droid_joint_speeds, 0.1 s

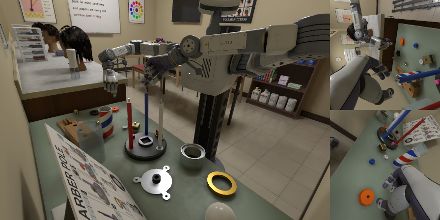R joints 97 92 -102 112 116 -59 -59, 420 -380 107, 6 -3 -100, 37 93 0, 15, tips 15 25 124, 16 68 125, 6 43 74, -10 40 66, -22 39 59. L joints 118 38 -106 121 98 -25 -45, 475 -36 265, 64 -30 -71, 43 90 0, 28, tips 15 -25 124, 24 -68 125, 6 -69 125, -10 -40 66, -21 -39 60. Torso joints 575. Base. Camera 932 446 470, -69 -58 -44, -66 75 5

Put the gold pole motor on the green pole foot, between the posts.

[0.00, 0.00, 0.00, 0.00, 0.00, -0.01, 0.00, 0.84, 0.000, 0.000, 0.000, 0.000, 0.000, 0.000, 0.000, 0.000, 0.000, 0.000, 0.000, 0.000, 0.000, 0.000, 0.000, 0.15, -0.17, -0.09, -0.05, -0.13, 0.07, 0.43, 0.69, 0.001, 0.016, 0.003, 0.003, -0.015, 0.000, 0.000, -0.016, 0.002, 0.000, 0.000, 0.000, 0.000, 0.000, 0.000, -0.002, 0.000, 0.000, 0.00]
